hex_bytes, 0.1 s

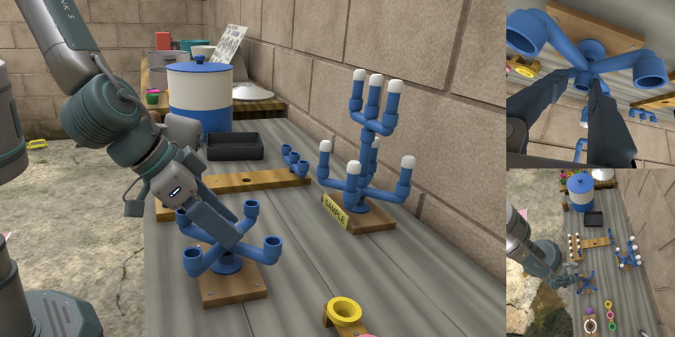R -35 313 503, 62 76 18, -28 0 96, 37. Camera 401, 1 40 92, 100 -2 0

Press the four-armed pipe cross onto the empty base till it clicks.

8018037EF80080080097B
